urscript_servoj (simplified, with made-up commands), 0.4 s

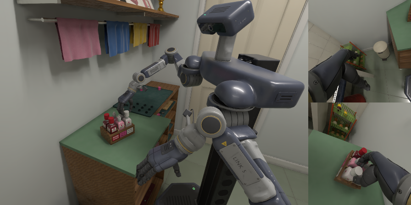R joints 72 102 -110 106 106 -31 -14, 462 -252 168, 0 0 -100, 78 62 0, 40, tips 15 19 124, 24 74 125, 6 74 125, -10 41 62, -22 40 56. L joints 101 62 -55 144 78 -101 28, 293 293 264, 0 0 -100, -100 0 0, 96, tips 15 12 123, 21 -106 124, 4 -106 125, -13 -107 122, -28 -104 102. Torso joints 582. Base. Camera 343 619 678, -6 -89 -45, -100 5 4
right: servoj([1.2523, 1.7861, -1.9264, 1.8518, 1.8507, -0.5366, -0.2490])
right: rq_move(150)
right: set_thumb([0.015, 0.019, 0.124])
right: set_index([0.024, 0.074, 0.125])
right: set_middle([0.006, 0.074, 0.125])
right: set_ring([-0.010, 0.041, 0.062])
right: set_little([-0.022, 0.040, 0.056])
left: servoj([1.7573, 1.0769, -0.9565, 2.5134, 1.3613, -1.7710, 0.4805])
left: rq_move(0)
left: set_thumb([0.015, 0.012, 0.123])
left: set_index([0.021, -0.106, 0.124])
left: set_middle([0.004, -0.106, 0.125])
left: set_ring([-0.013, -0.107, 0.122])
left: set_little([-0.028, -0.104, 0.102])
set_torso([0.582])
set_base([0.000, 0.000, 0.0000])

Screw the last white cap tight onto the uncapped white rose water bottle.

right: servoj([1.2060, 1.5352, -1.6991, 1.5991, 2.0636, -1.0338, -0.9952])
right: set_thumb([0.016, 0.019, 0.124])
right: set_ring([-0.010, 0.041, 0.065])
right: set_little([-0.021, 0.040, 0.059])
left: servoj([1.7549, 1.0809, -0.9513, 2.5106, 1.3665, -1.7720, 0.4820])
set_torso([0.581])
